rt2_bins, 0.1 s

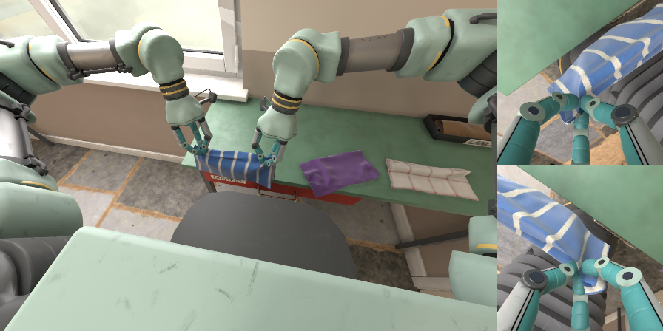R 367 13 872, -25 14 -96, -1 -99 -14, 2, tips 0 -8 148, 10 5 146, -7 4 146. L 372 202 872, -25 -24 -94, -1 -97 25, 2, tips 0 8 148, 10 -5 147, -8 -3 147. Base. Head 10 56. Camera 95 14 1243, 55 10 -83, 17 -98 0

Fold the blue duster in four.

0 124 128 118 128 129 128 181 128 128 128 128 128 128 128 128 128 124 128 118 128 128 128 176 128 128 128 128 128 128 128 128 128 128 128 128 128 128
